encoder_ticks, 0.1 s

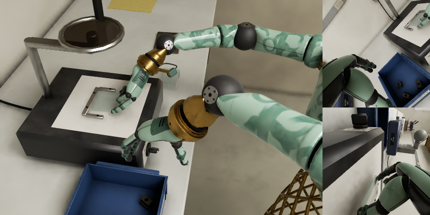R joints 85 26 96 52 -68 -40 -93, 607 -100 129, 70 -1 -71, 0 100 0, 44, tips 12 1 104, 12 77 105, 5 38 53. L joints 155 34 41 102 109 55 -127, 444 161 261, 0 0 -100, -100 0 0, 81, tips 13 10 103, 18 -89 104, 3 -89 105. Torso joints 706. Camera 366 499 723, 14 -70 -70, -98 -19 -1
3016,2346,3138,2639,1272,1596,987,44,12,1,104,12,77,105,5,38,53,3807,2434,2513,3214,3286,2673,597,81,13,10,103,18,-89,104,3,-89,105,706

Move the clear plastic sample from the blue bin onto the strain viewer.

3007,2335,3142,2619,1278,1600,969,29,13,23,104,14,56,104,5,38,53,3808,2435,2513,3215,3286,2674,598,81,13,10,103,18,-89,104,3,-89,105,706
